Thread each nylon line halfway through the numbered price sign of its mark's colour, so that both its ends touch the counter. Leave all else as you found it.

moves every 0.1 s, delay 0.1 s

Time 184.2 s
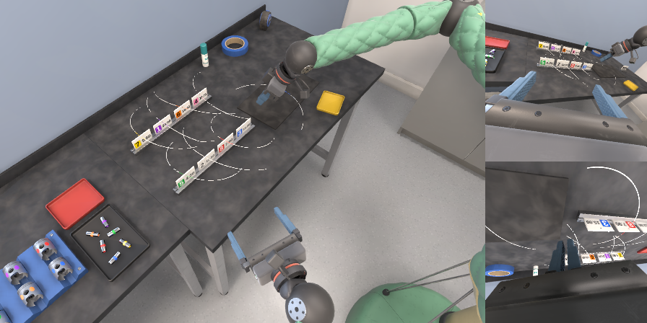C555 R516688439452587513463494407007e662633471 L507671324455521587588492547110e542684153

R520500499498519498500
R520501499498519498500
R520501499498519497500
R520501499497520497500
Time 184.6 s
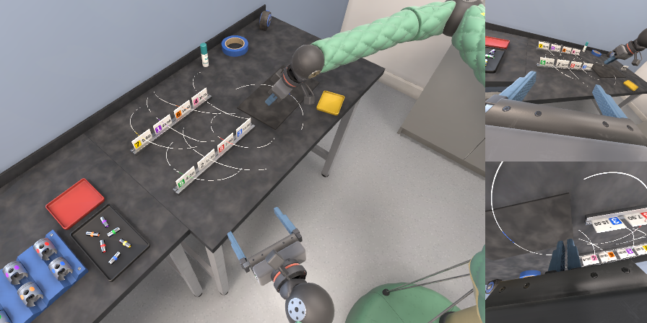C555 R524689439460589523440493421007e664633472 L507671324455521587588492547110e542684153

R520500498498520498500
R520500498498519498500
R519500498498519498500
R519500499498519497500
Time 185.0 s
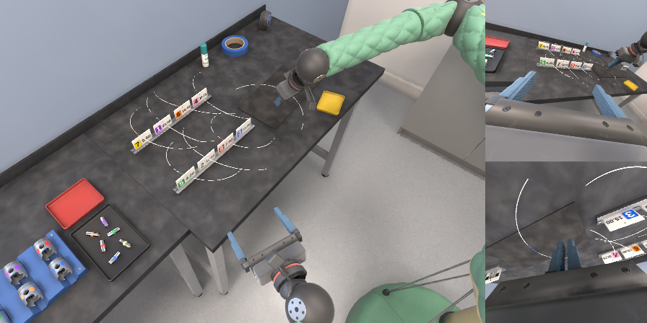C555 R532690439470591529420493441007e665633472 L507671324455521587588492547110e542684153

R520500498498519497500
R521502498497519498500
R520504498498519498500
R521508498498519497500
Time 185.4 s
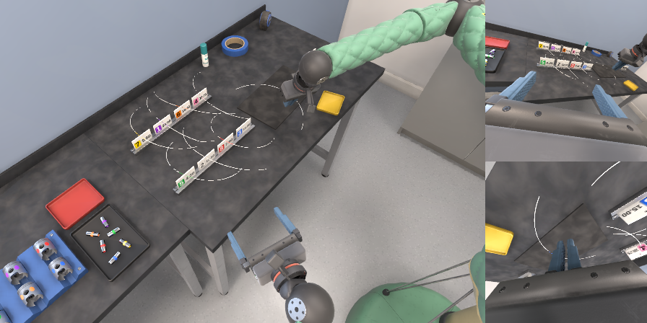C555 R540691438482593532407494465007e665633472 L507671324455521587588492547110e542684153

R520512498498519497500e495500501
R520515498498519498500e497500501
R520517498498519498500e496500501
R520517498498518498500
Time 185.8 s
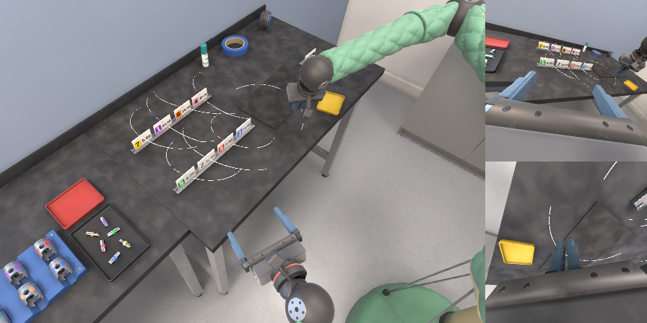C555 R548697438494594533400496491007e666633472 L507671324455521587588492547110e542684153

R517514498498516498500
R513511498498511498500
R508506498499507499500
R504502498
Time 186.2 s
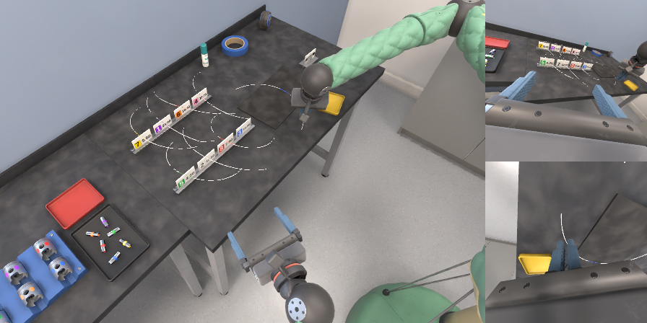C555 R554703438503595531401499511007e667634472 L507671324455521587588492547110e542684153

R502499499500501500500
R501498499
hold
R500499499
R500502500
